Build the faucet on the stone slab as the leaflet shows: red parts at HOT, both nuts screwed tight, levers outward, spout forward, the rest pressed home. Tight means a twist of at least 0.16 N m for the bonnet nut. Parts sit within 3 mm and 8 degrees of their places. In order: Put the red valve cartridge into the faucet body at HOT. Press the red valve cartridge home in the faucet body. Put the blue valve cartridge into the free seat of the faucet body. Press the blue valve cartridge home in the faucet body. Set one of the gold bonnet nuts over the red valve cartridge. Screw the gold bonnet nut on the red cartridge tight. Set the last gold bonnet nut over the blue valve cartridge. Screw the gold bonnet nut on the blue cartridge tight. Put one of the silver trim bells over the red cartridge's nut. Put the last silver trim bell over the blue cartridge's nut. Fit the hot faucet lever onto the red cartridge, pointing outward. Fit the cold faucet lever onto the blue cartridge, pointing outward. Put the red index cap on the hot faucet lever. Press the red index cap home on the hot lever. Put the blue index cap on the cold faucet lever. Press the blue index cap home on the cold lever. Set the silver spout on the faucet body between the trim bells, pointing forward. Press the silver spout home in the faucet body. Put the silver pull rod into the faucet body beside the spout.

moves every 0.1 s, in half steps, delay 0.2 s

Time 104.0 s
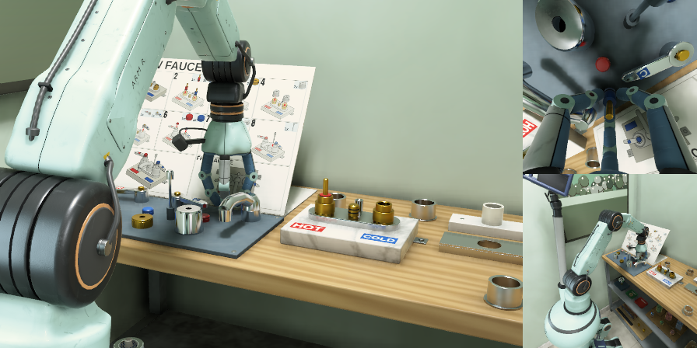C515 R487589531500600500505500600021t500482647i517509647m483509646e469488455

Rt500501500i498499500m502499500
Rt500507496i491495495m508495495
Rt500514492i482490489m517490489
Rt500519489i476486484m523486484
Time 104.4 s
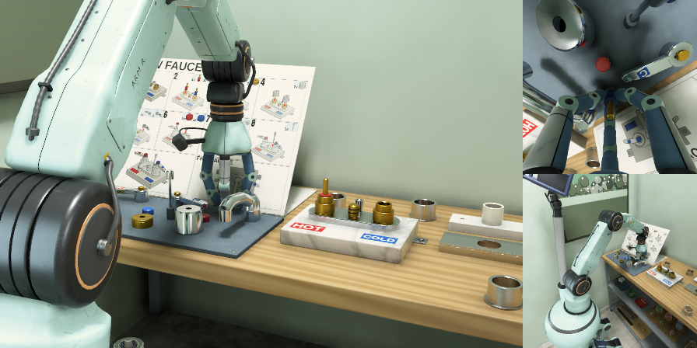C515 R486589531500600500505500600016t500485647i515508647m485509647e469488455

R500498500m522487485
R500486500i477487485
R502470499m522488486
R508446498500498500500
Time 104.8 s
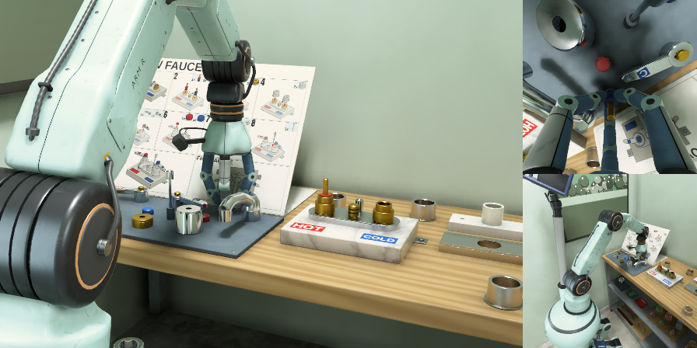C515 R487588531500600500505500600013t500487646i513507646m486508645e469487455

R519426493500496500500
R545412482500492500500
R573414470498488501500
R598418462498482501500
